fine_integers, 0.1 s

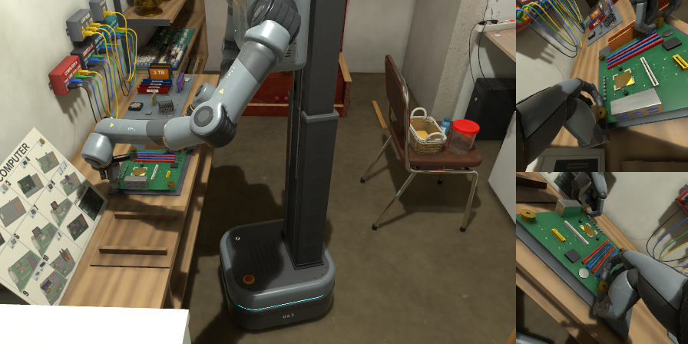R 342 -36 30, 0 -1 -100, 100 -9 1, 11, tips 16 26 108, 26 65 109, 6 44 70, -13 41 62. L 560 106 30, 0 1 -100, -9 100 1, 9, tips 17 -29 107, 26 -66 108, 6 -43 69, -13 -40 61. Base. Camera 365 1248 872, -18 -78 -60, -97 23 0
34154,-3636,3007,23083,21135,-65,1132,1611,2649,10773,2558,6476,10887,560,4387,7021,-1322,4054,6245,55960,10610,2996,-1430,31345,185,901,1691,-2901,10677,2568,-6563,10833,560,-4340,6881,-1318,-3982,6115,0,0,0

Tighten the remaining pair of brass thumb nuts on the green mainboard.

34387,-3578,2996,18181,25468,-26,487,1711,2949,10773,2558,6276,10887,560,4387,7521,-1322,4054,6645,55864,10622,2982,-7929,30412,63,0,1791,-3001,10777,2568,-6363,10933,560,-4340,7481,-1318,-3982,6715,1,0,0
